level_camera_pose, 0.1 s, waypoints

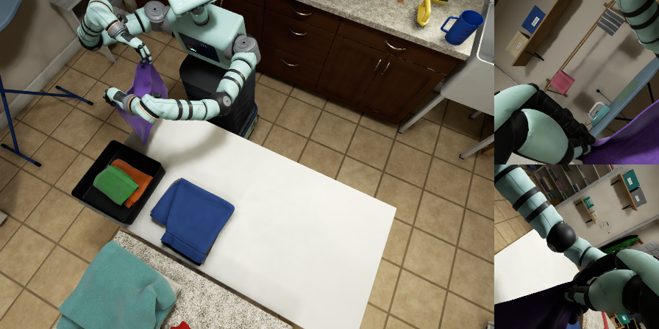R -376 829 746, 16 93 -34, 85 -31 -43, 0, tips 18 49 102, 18 60 105, 4 33 102. L -458 820 567, -58 78 22, 70 62 -35, 0, tips 10 -35 103, 18 -36 103, 3 -39 106. Base. Camera 2014, 1 93 37, 100 -1 0
R406707437516593466585469457000t500500500i500500500m500500500 L385705392442578522570562465000t500500500i500500500m500500500 B500500500

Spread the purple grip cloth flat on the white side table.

R406712437518592466585468458000t497510495i499491498m500499500 L385709391442579521571561465000t508466478i496521486m502513491
